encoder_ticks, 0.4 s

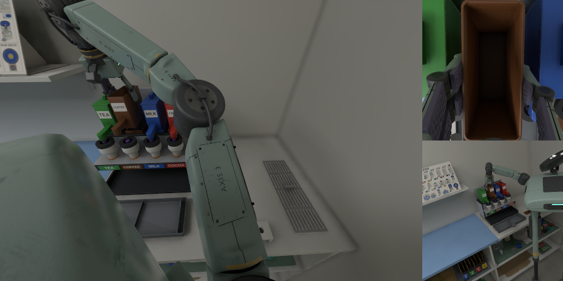R joints -50 121 -79 52 -89 106 -123, 383 626 358, 26 25 -93, 71 -71 0, 55. Torso joints 604. Base. Head 42 38. Camera 220 58 546, 59 53 -62, 67 -74 0
1483,3430,1145,2641,1033,3256,653,55,604,0,0,2048,2525,2480

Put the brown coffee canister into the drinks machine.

1466,3409,1121,2594,1009,3223,616,46,604,0,0,2048,2525,2480
